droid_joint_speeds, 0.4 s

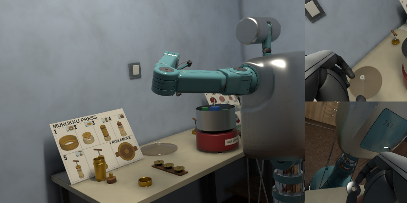R joints 98 51 -94 106 127 -94 -81, 351 -224 195, -13 -16 -98, -77 64 0, 12, tips 17 27 107, 18 64 108, 6 44 66. L joints 115 71 -85 125 91 -67 48, 450 217 326, -7 -25 -97, -97 25 0, 25, tips 16 -19 106, 16 -75 108, 6 -43 74. Torso joints 284. Base. Camera -634 1283 528, 76 -64 -14, -65 -75 -10

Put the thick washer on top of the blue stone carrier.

[0.27, -0.60, 0.12, -0.46, 0.29, -0.11, 0.28, 1.00, 0.000, 0.000, 0.000, 0.001, -0.003, -0.001, 0.000, 0.002, -0.007, 0.00, 0.00, 0.00, 0.00, 0.00, 0.00, 0.00, 0.74, 0.000, 0.000, 0.000, 0.000, 0.000, 0.000, 0.000, 0.000, 0.000, 0.000, 0.000, 0.000, 0.000]
